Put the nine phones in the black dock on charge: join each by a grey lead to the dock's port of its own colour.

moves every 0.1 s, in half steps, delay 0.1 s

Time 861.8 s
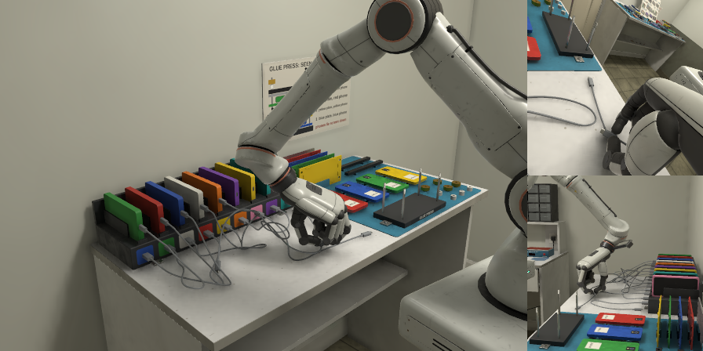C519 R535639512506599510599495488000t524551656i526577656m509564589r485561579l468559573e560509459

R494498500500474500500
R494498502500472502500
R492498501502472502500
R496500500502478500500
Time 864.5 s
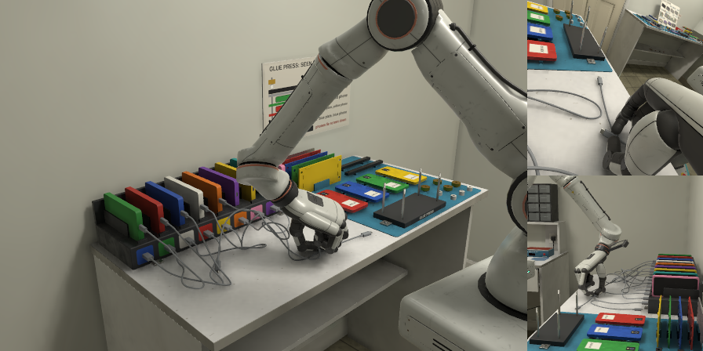C519 R534642512504597522600496500000t524551656i526577656m509564589r485561579l468559573e559507455

R502502500502500500500t500498500i500502500
R502502500504500500500t500497500i500503500
R502502498504500500500t500496500i499503500
R502502498i499503500
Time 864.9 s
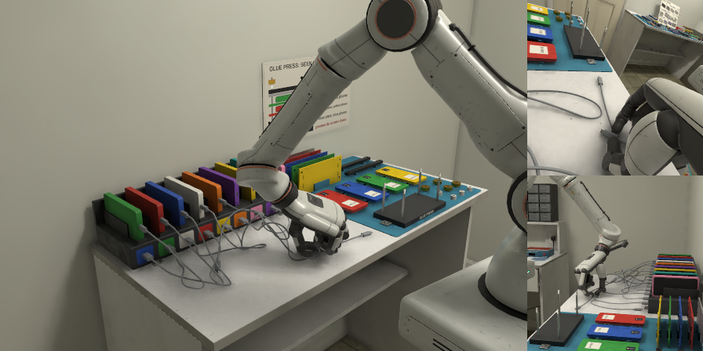C519 R534642512504597524600496500001t524549655i526579656m509564589r485561579l468559573e558508454

R502500500502500500500t500501500i499503500m500499505r500498503l501498503
R502500500t500501500m500498506r500498505
Rr500498503l501498503
Rr500500502l500500502
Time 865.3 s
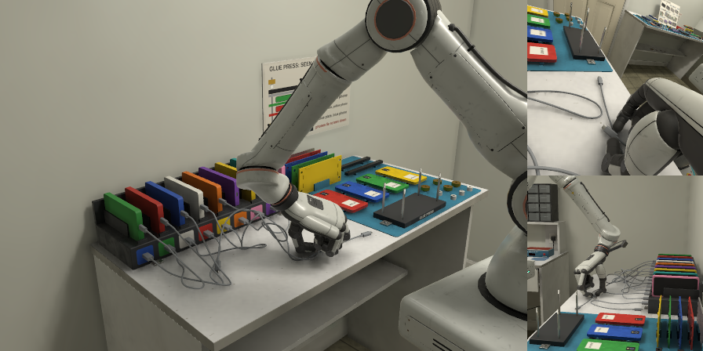C519 R534643512504597526600496500004t524548655i526583656m509563593r485559583l469558575e558508454

hold
Ri500501500
R504500500500508500500t500506500i501496501m499500511r500498509l502498508
R504500502500520500500
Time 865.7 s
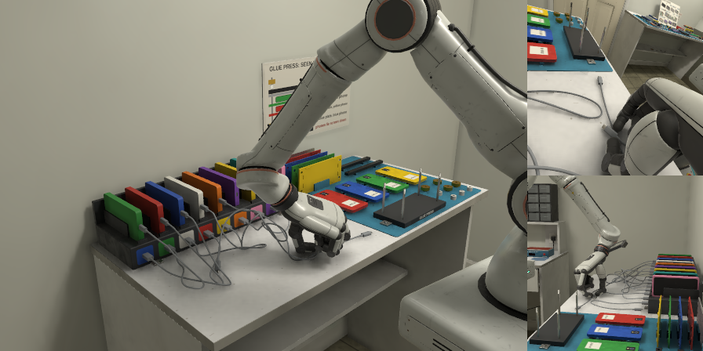C519 R534643512504597526600496500003t524548655i526583656m509562595r486559585l469557577e558508454

R502500502500522500500t500501500i500495501r500499507l501499506
R502502502t500502499i500498499m500500501l500500501
R502504502t501505497i501496497m500500497r500501497l500501497
Rt501505498m500500495r500500496
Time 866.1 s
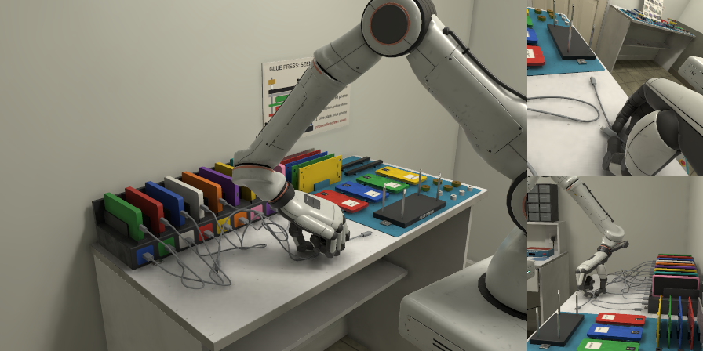C519 R534643512507597525599496488000t524551655i526581657m509562605r486557593l469555585e557510456

Ri500496498r500500496l501501496
Rm500500495r500500496l501501497
Rm500500496r500501496l501501497
hold
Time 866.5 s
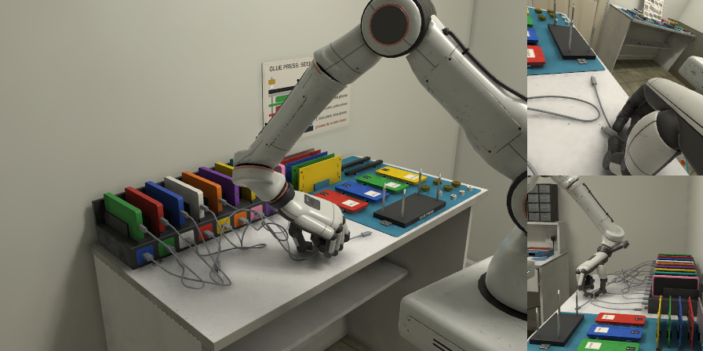C519 R534643512507597525599496488000t524552654i526581656m509562599r486558588l470557580e557510456

Rm500500498r500501498l500500498
R502500500
R502498500
R502494500
R502490500
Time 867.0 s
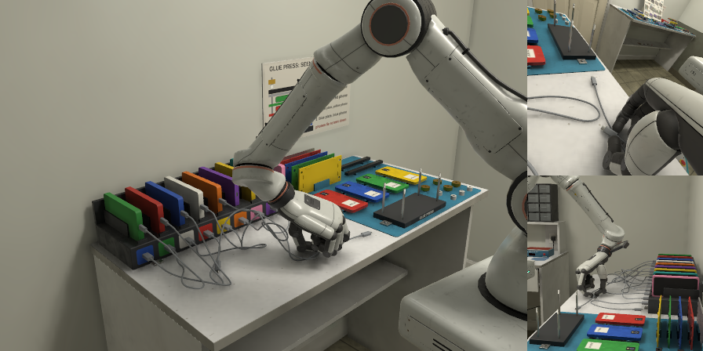C519 R534643512507597525599496488000t524552655i526581656m509562596r486558585l469557577e557510456

R502488498
R502484498t500504498i500497499m500501498r500501498l501500499
R502486500i501496499m500501497r500501497l501501498
Rt501505498m500501497l500501497
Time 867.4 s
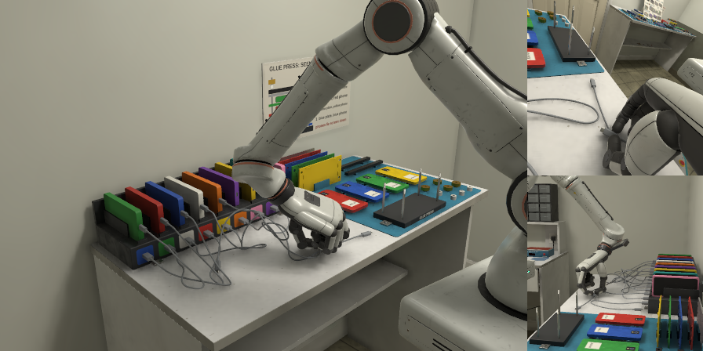C519 R534640512507597525599496488000t525553654i526579656m509562595r486559585l469557577e558509456

Rt501506497i501495498m500501497r499501497l500501497
Rm500501497r499501497
Rr499502498l500501498
R502500496502504502500m500500498r500501498
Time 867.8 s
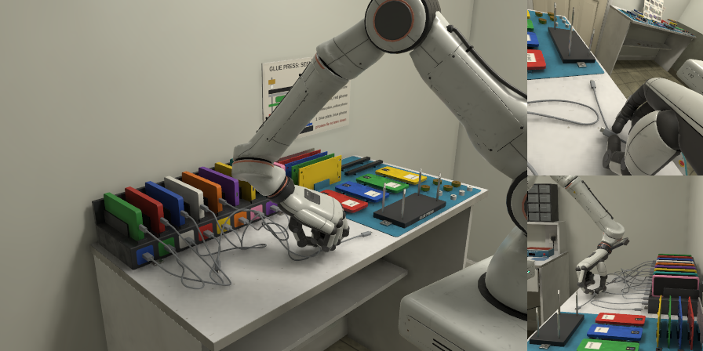C519 R534640512507597525599496488000t525553655i526579656m509564591r486560581l469559573e558508455

R504504494502508506500
R504506494501506508500
R502508496502504506500
R502508496
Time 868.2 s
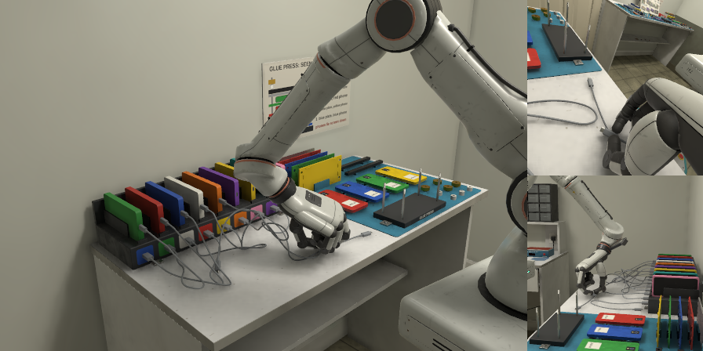C519 R534641511505596526599499485000t525553655i526579656m509564589r486561579l469559572e559508456

R502508498
hold
hold
R504502500t500505498i500496499
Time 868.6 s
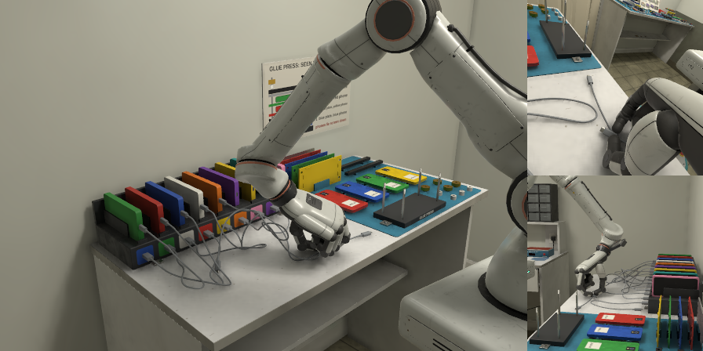C519 R534642511504596526599500484000t525553655i526579656m509564589r486561579l469559572e559508456

Rt500502499i500499499
Rt500499500i500501500
R502502500498500498500t500498500
R502502500498500496500t500497500i500502500
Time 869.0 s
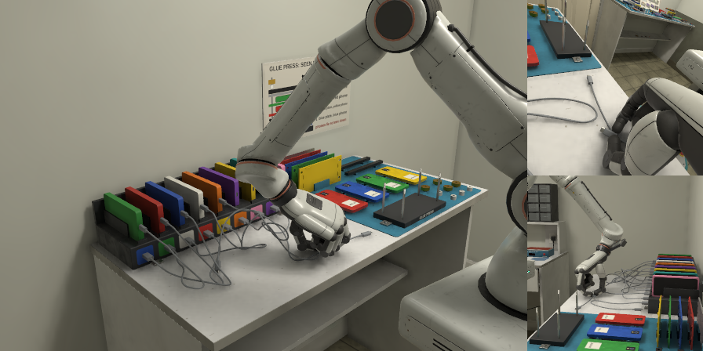C519 R534642511504596526599500484000t525552654i526579655m509564589r486561579l469559572e559508456

R502502500498500496500i500503500
R502502500498500496500t500498500
hold
R502500500500500498500
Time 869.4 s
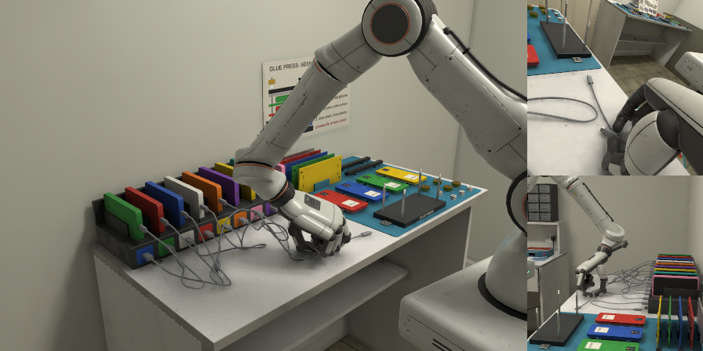C519 R534643511507597525599497484002t525550654i526582655m509564589r486561579l469559572e557510457

hold
hold
hold
R504496500t500496501i499503500m500500501r500500501l500500501
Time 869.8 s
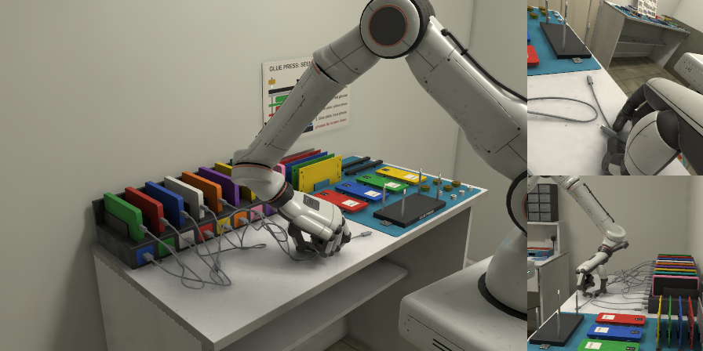C519 R534643511508597525599496484002t525549654i526582655m509564589r486561579l469559572e557511457

R504492500500502500500t500494501i499505501m500499507r500496504l500499502
R504484498496514500500t500496501m500497510r500497509l501497507
R506478498494526500500t500499500m500498511r500499506l501498504
R508482501494532502500i500501500m500500504r500500504l501498507
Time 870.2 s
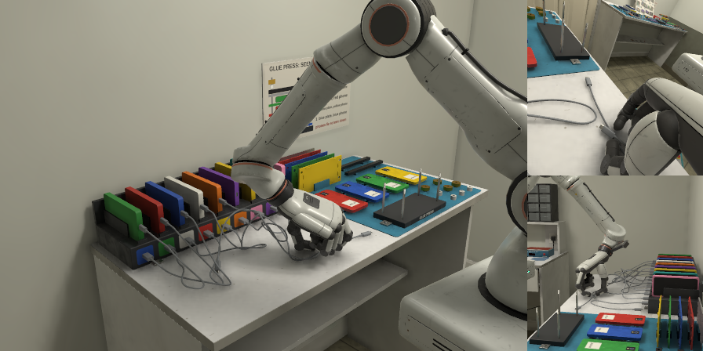C519 R534642511509597523598496480009t525545655i525587656m509562596r486557584l468558575e557510457

R510492501494534502500m500500503r500500503l501499506
R510496501494532502500m500500503l501499506
R510498501494532504500m500500503r500500503
R510498501494532504500m500501503r500500503
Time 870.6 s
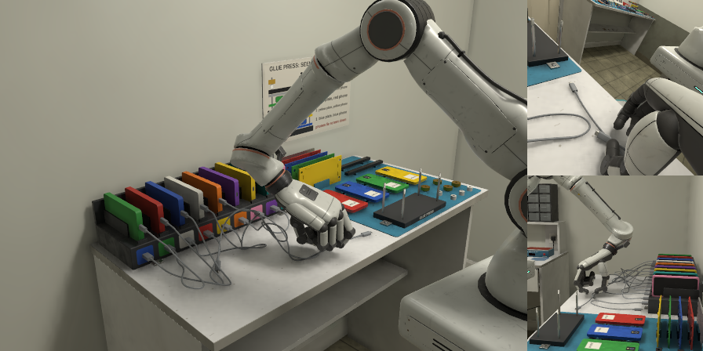C519 R536639511513598516590495457008t525545655i525588656m509561602r486557590l469556583e558513462

R510498503494532504500m500501503r500500503
R512496503496532504500
R512496501496532504500
R512498501496532504500r500500501
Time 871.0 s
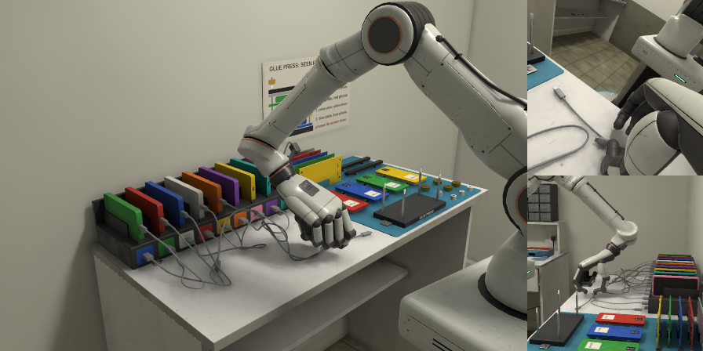C519 R538639511514599509577495436009t525545655i525588656m509562605r486557593l470555585e560515468

R514498503496532504500
R514498503498532504500
R514498503498530506500
R510498501498518504500
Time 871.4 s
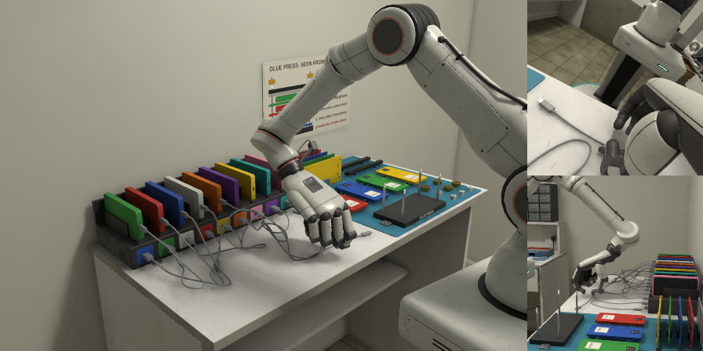C519 R540639511513599503559494420009t525545655i525588656m509562606r486557594l470555585e564516473

hold
hold
hold
R488498497502486500500t500499500i500501500
